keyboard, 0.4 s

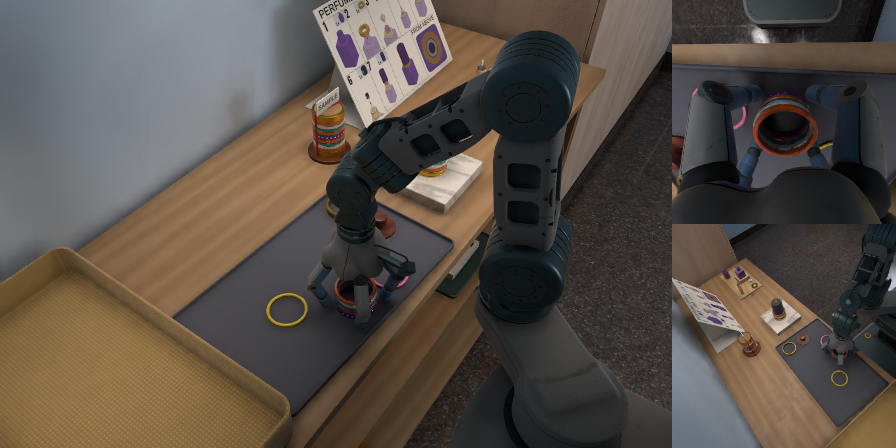R 17 819 669, 0 100 0, -99 0 -14, 82, tips 0 -50 158, 51 0 157, 0 50 157, -51 0 157. Base. Camera 843, -1 69 72, 100 2 0

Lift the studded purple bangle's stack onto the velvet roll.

> x23 thumb 0 12 0 index -13 0 0 middle 0 -12 0 ring 13 0 0
